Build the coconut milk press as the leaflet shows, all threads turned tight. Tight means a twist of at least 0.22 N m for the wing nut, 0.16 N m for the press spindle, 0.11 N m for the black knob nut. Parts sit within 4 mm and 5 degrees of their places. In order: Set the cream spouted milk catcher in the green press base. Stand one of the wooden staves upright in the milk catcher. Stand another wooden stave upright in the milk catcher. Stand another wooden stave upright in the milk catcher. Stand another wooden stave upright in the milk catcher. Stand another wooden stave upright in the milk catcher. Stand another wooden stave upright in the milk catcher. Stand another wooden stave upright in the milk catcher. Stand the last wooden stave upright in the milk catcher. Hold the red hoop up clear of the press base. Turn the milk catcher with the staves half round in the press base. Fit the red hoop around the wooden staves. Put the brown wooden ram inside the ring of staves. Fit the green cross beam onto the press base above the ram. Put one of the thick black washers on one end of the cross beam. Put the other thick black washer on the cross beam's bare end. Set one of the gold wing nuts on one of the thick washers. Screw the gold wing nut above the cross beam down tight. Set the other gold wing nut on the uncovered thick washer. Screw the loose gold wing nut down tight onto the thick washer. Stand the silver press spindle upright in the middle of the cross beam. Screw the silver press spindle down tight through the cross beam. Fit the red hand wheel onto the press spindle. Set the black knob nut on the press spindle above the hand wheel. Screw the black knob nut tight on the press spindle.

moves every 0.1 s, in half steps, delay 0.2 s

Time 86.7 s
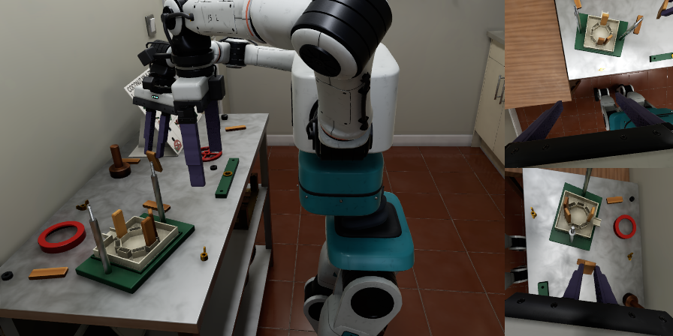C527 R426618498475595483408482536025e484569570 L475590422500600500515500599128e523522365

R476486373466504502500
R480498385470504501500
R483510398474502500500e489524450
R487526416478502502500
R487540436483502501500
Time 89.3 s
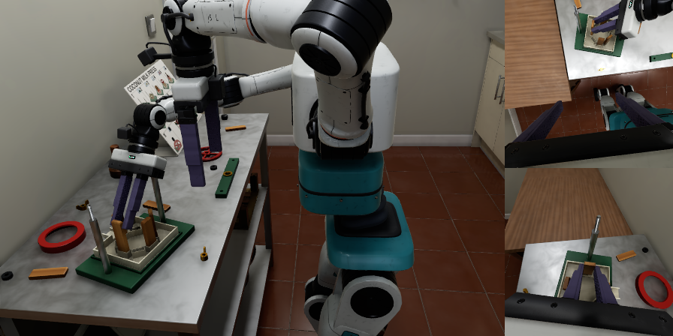C527 R416638445472578444410500544025e478591545 L475590422500600500515500599128e523522364

R500512500
R500512500
R500510500e501496504
Re500494503
hold
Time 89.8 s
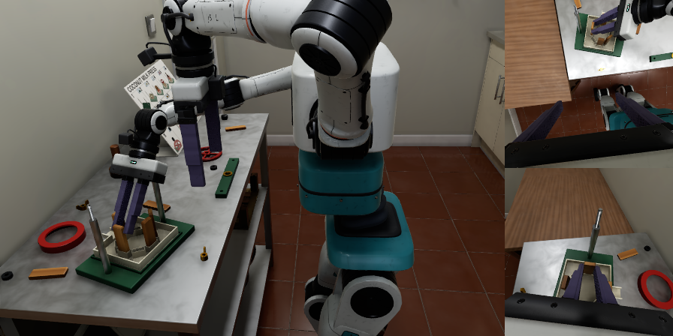C527 R416641445472578443410500544025e478592545 L475590422500600500515500599128e523522364

hold
hold
R500500500500500500500
hold
hold
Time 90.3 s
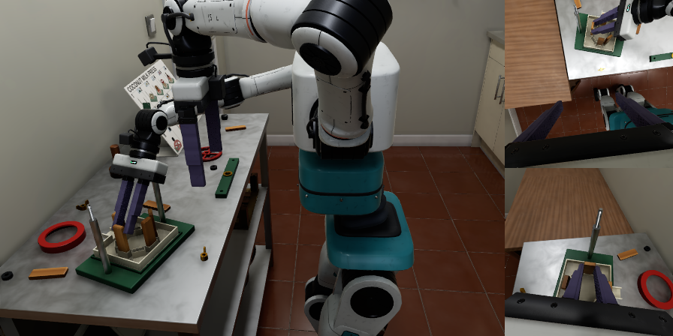C527 R416641445472577443410499544025e478592545 L475590422500600500515500599128e523522364

hold
R500500500500500500510
R500500500500500500505
hold
hold
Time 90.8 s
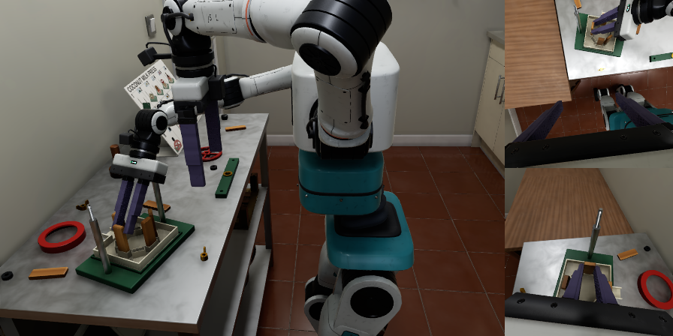C527 R416641445472578443410499544025e478592545 L475590422500600500515500599128e523522364

hold
hold
hold
R500498503
R501492504
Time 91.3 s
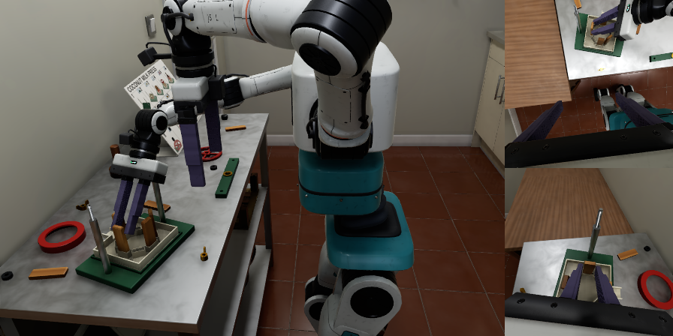C527 R416641445472578443410500544030e478592545 L475590422500600500515500599128e523522364

R502476503
R504460505
R502440506
R502424506
R507418515
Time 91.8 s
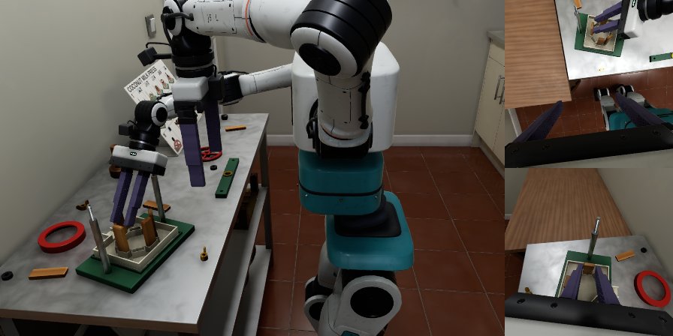C527 R417634446472577443410499544030e478590546 L475590422500600500515500599128e523522364

R511416527500500497500e498456520
R512422544e502456534
R518434558
R523452577500500497500
R528468590501500494500
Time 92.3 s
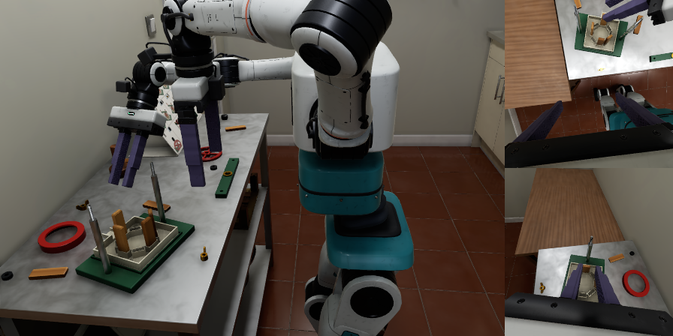C527 R420610456472578444410500544030e478577555 L475590422500600500515500599128e523522364

R532486605499500493500
R537500617501502492503e543506596
R538508621504506489500
R538514621506510485504
R538522621508514481500
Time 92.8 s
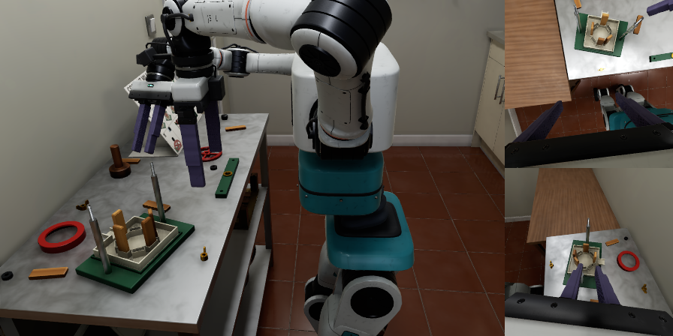C527 R429606486476580445412505547030e488578579 L475590422500600500515500599128e523522364

R539530623511518478500
R539536623513522477500e553494557
R540540621516526475504
R540540621517528473500
R539542623517528473500
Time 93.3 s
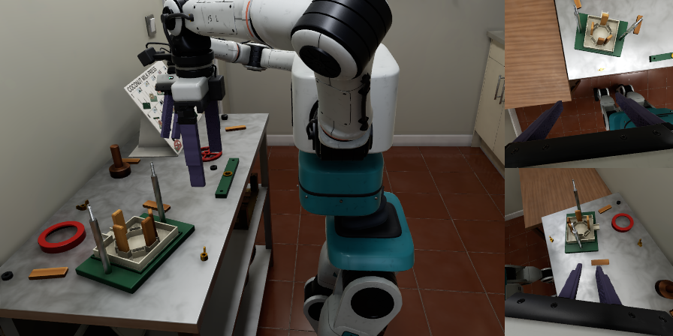C527 R439613516482588456422515561038e501578594 L475590422500600500515500599128e523522364

R540542621517528476500
R540540621518530478504e552494533
R540540621519530479500
R539538623521530481500
R539538623520530484500
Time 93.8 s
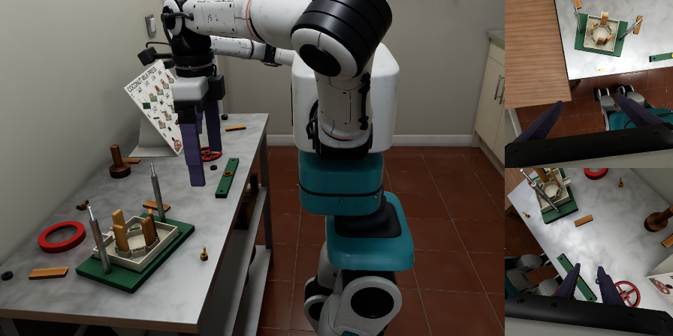C527 R451625553493597476450517585042e518578607 L475590422500600500515500599128e523522364

R539536620520528487500
R539536620517524489500
R539536620514520492503
R538536618512514493500
R537534617509510495500e548494513
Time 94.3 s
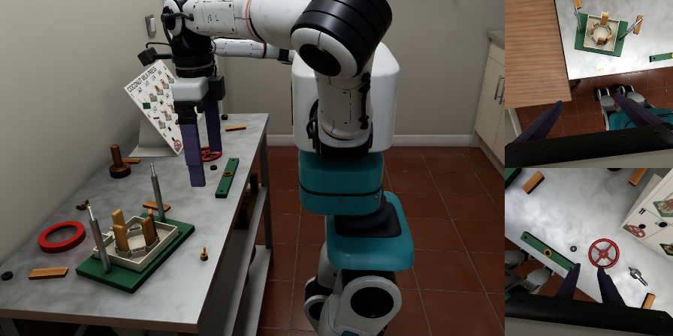C527 R461634584501600491472508596042e529579611 L475590422500600500515500599128e523522364

R537532617507508499500
R537530617
R537532617502502503500
R535532615502504503500
R534530606504504502500
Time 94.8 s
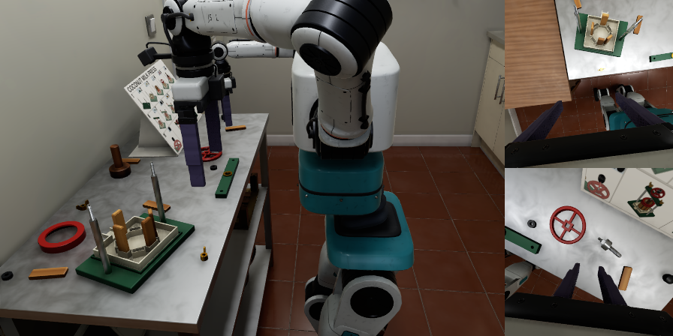C527 R472645620502600497480503598045e546579615 L475590422500600500515500599128e523522364

R531526593504502502500
R524522578504502502500
R519516562504502502500
R514512543
R507508528
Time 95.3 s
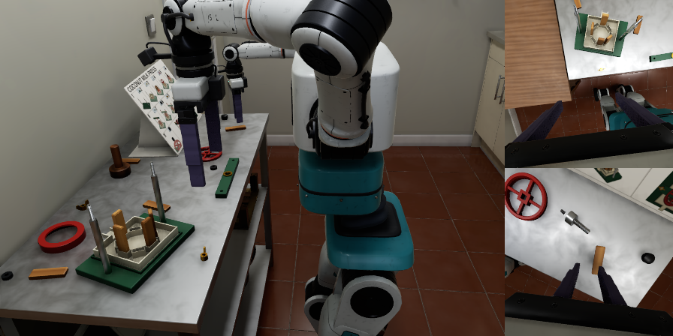C527 R480651643500600499483501598045e549579615 L475590422500600500515500599128e523522364

R503504513
hold
hold
hold
R500506500
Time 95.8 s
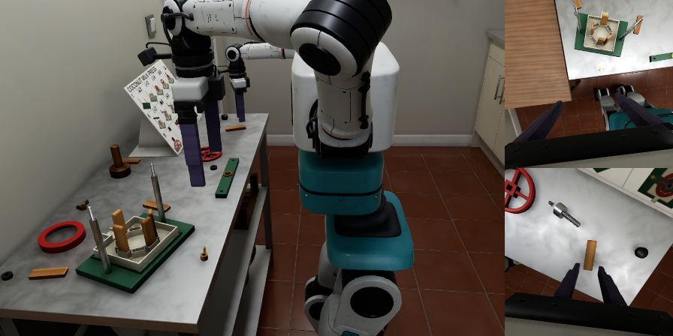C527 R481653648500600500483500599045e548580615 L475590422500600500515500599128e523522364

R500516500
R499526498
R499532498
R502532499
R500526500501502502500
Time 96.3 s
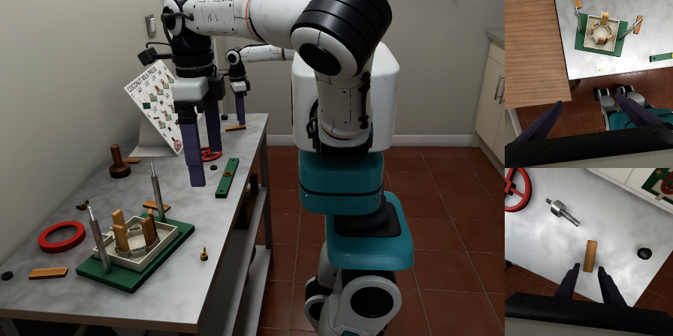C527 R481658648500600500483500599045e548581615 L475590422500600500515500599128e523522364

R500516500
R500510500500500500500
hold
hold
R500500500500500500470
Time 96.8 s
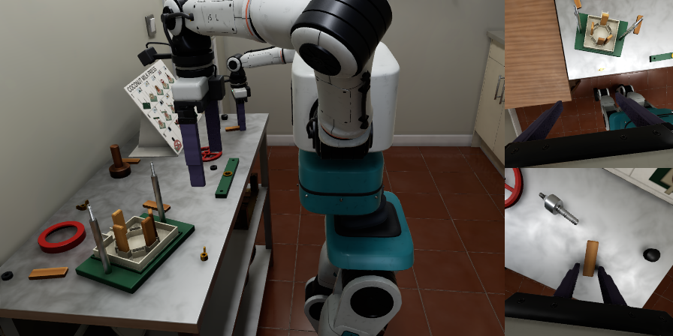C527 R481662648500600500483500599045e548581615 L475590422500600500515500599128e523522364

hold
hold
hold
hold
hold
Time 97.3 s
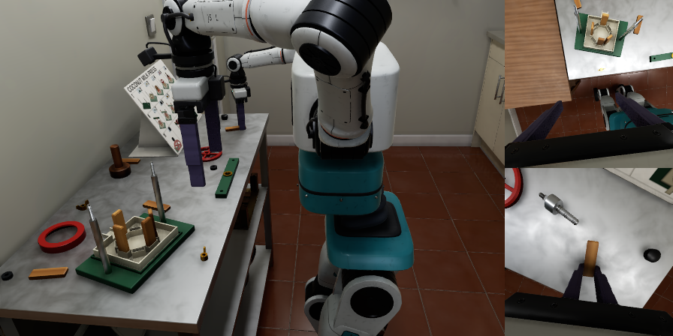C527 R481662648500600500483500599025e548582615 L475590422500600500515500599128e523522364

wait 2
R500492500
R500484500
R499472496
R497460490498504501500
R493452475494508502500
R488448459491512502500
R481444438488516504500
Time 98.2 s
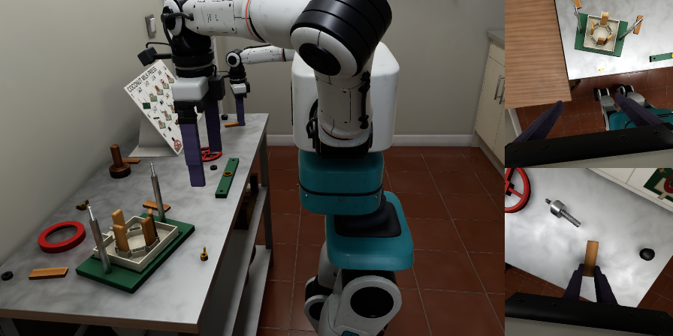C527 R481655646499600499486501599025e549580615 L475590422500600500515500599128e523522364

R475444420484522505500
R471450403478528505500
R464458388475532504500
R462462379473534504500
R462462375470536504500e500492500
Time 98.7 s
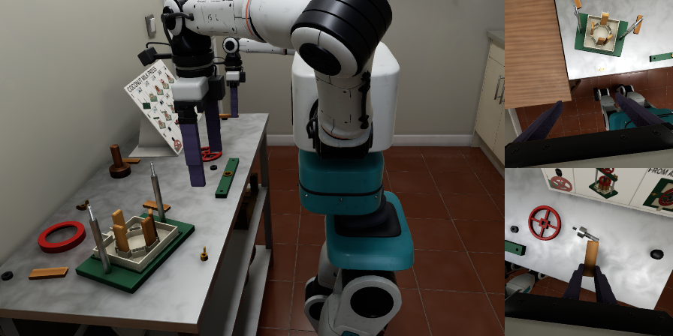C527 R475641628494599488503513599025e551578615 L475590422500600500515500599128e523522364

R459464374466538502500e496492501
R456462374463540501500
R456462374460540498500
R457460376459540494500
R456460377457540491500
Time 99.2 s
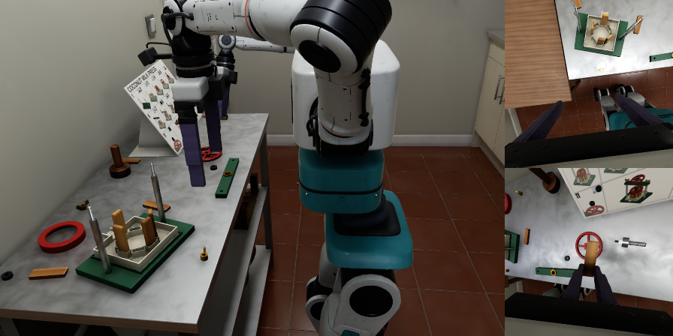C527 R464631594483592464536539585025e550577615 L475590422500600500515500599128e523521364

R454458375454540491500
R453456377454538491500e479502499
R456456377453536486500e473500498
R454456378452534485500
R454456378451532483500
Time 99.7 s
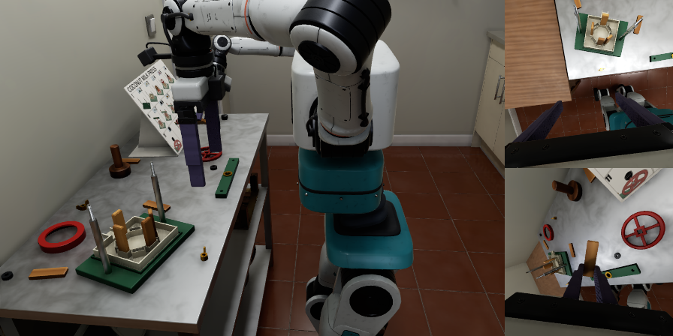C527 R451618556471572437568562539025e543578615 L475590422500600500515500599128e523522364

R455454380451528480500
R457454381451526480500
R458454380453522479500
R461454380453520479500e439510477
R464454381455518479500
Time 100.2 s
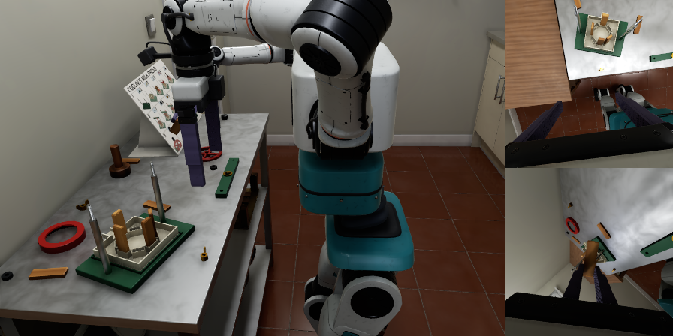C527 R441607525463548420583556495025e533582612 L475590422500600500515500599128e523522365

R467452381458516480500
R469452381460512478500
R471454383461508480500
R472464392465506482500
R477478403469506484500
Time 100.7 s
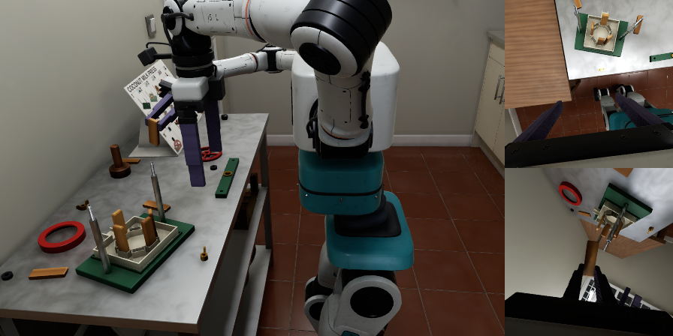C527 R431592489458519411590525463025e509584601 L475590422500600500515500599128e523522364

R480498421474506487500
R484518438480504491500
R489540457485502494500
R493556472492502496500
R494572487496502498500
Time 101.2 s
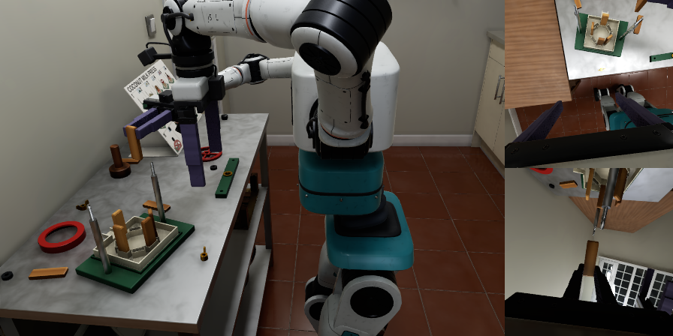C527 R426591466457502410590502457025e497594588 L475590422500600500515500599128e523522364

R498584497
R500590500
R500590500e536584471
R500584500e535572470
R500572500e532560469
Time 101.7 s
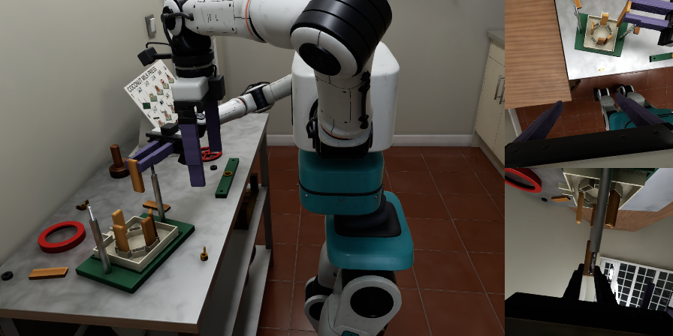C527 R425613463456500410590500456025e504618580 L475590422500600500515500599128e523522364

R500560500e526544474
R500548500e519532479
R500534500e513522484
R500522500e508512491
R500510500
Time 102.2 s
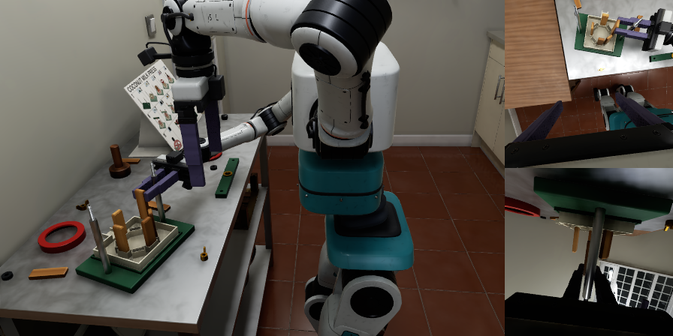C527 R425630463456500410590500456025e511630574 L475590422500600500515500599128e523522364

hold
hold
R500502500
R500506500
R500510500
R500512500
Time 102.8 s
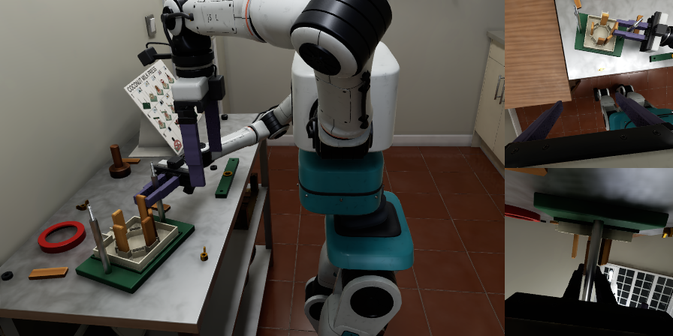C527 R425632463456500410590500456025e512631573 L475590422500600500515500599128e523522364

R500512500500498500500
R500512500
R500510500
R500510500
R500512500
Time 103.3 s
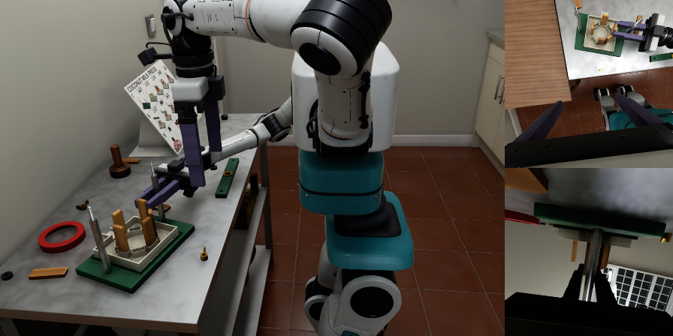C527 R425635463457500410590500457025e513633571 L475590422500600500515500599128e523522364

R500514500
R500512500
R500510500
R500510500
R500510500
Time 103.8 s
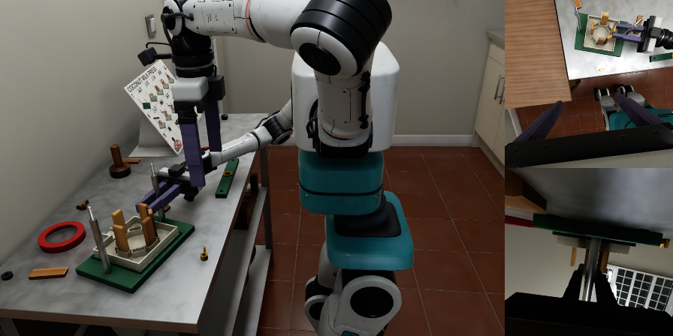C527 R425639463457500410590500457025e514635569 L475590422500600500515500599128e523522364

hold
R500500500500500500500
hold
hold
hold
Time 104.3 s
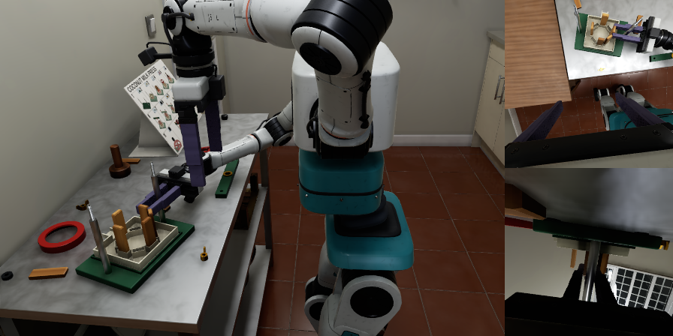C527 R425639463457499410590500457025e515635569 L475590422500600500515500599128e523522364

hold
hold
R500500500500500500510
R500500500502500499505
hold
hold
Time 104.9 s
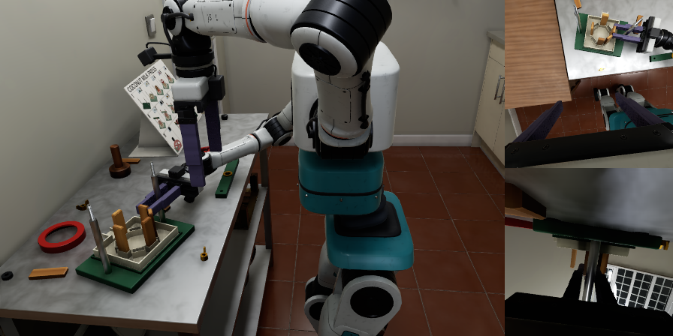C527 R425639463457500410590500457025e514635569 L475590422500600500515500599128e523522364

R500502500
hold
hold
R501496502 L496500498502502503500
R502490506 L489502496507502505500
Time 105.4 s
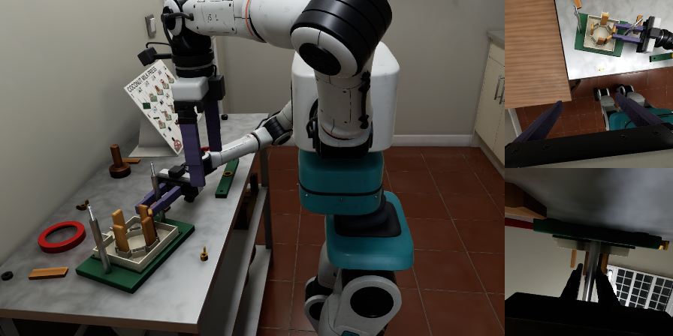C527 R425639463457500410590500457030e514635569 L475590422500600500515500599128e523522364

R503478508 L480506491510504510500
R503462508 L470508485516508513500
R503442508 L461508480521512519500
R503426508 L451512480524514524500
R506412511502500503500 L442516482528518529500
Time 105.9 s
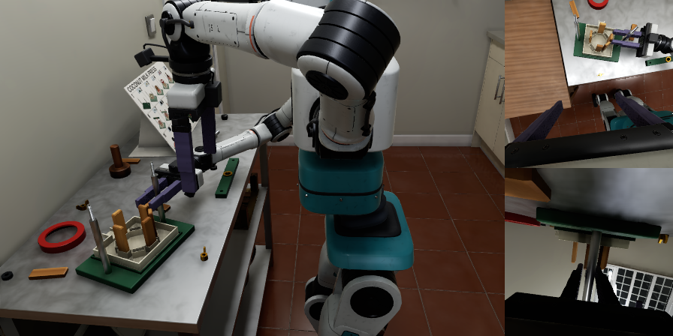C527 R426633465456500410590500456030e512630575 L469591419492599511520491598128e525534354

R511404517507500505500 L435520485531522532489
R515410522513498507500 L436524497526524533500
R517422525520496509500e475384556 L442524510521524532500
R520428528522496511500e489390547 L447524520518524532487
R530426540531494516500e506378549 L443528535516530536500
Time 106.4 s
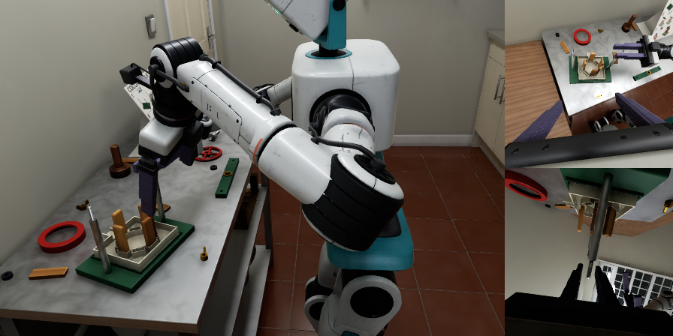C527 R429609469457506410590507457030e504604590 L453596416470587540544475586117e519577343

R541426554543492522504e524372550 L438534554514536540487
R550436570552488527500e543392548 L443534576508542545500
R558452579558484528507e554416539 L450530591502544547488
R562464584562478527500 L460524604497544548500
R566472586563474524507 L470520613492542547489
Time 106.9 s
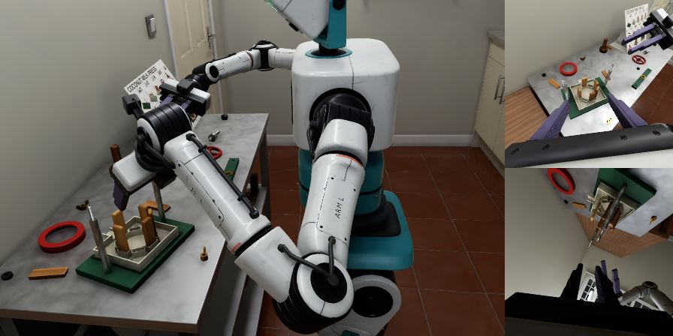C527 R438591482459528413588536470030e510577602 L438604428460569561574486565092e513602349

R569480586561470523500 L483518621486542547500
R570488588562466520503 L493514623482542548490
R571492589561462515500 L501512620477542549500
R574494589558458512500e521468504 L508514616475540548489
R574498589557454508500e515472503 L515514608472538548500
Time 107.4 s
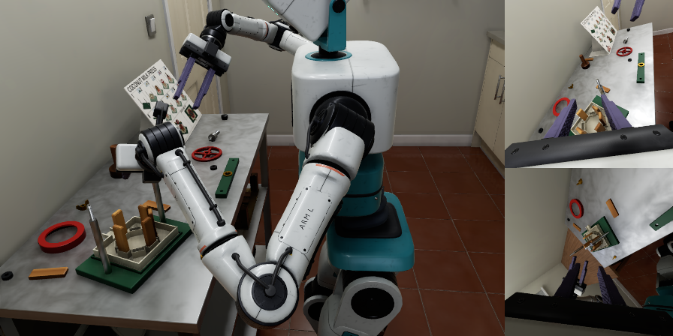C527 R457584509468569435576560525043e524563608 L431610463460557572591534524059e493615367

R577502590557452504500e510476500 L520514599469538551500
R577508587553450499500e509480498 L523518589466538550500
R577512587552448494500 L522520582465536549496
R572514581547450491500 L520522571463534547500
R565516571540456489500 L518524558462532548500
